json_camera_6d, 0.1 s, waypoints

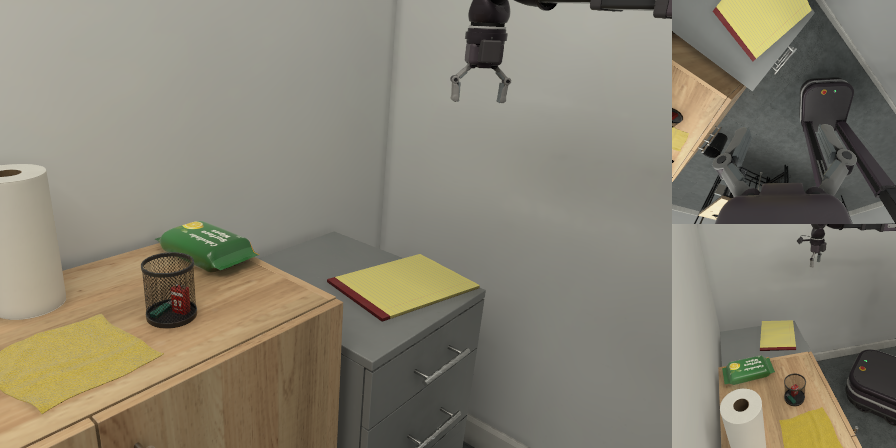R 252 -216 976, -3 93 36, 100 2 4, 70. Camera 601, 3 -93 -36
{"arm": {"position": [0.252, -0.216, 0.976], "rotation": [-0.025, -0.361, 0.932, 0.999, 0.024, 0.036], "gripper": 0.070}}

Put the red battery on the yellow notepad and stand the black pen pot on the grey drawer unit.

{"arm": {"position": [0.252, -0.216, 0.976], "rotation": [-0.025, -0.361, 0.932, 0.999, 0.024, 0.036], "gripper": 0.069}}
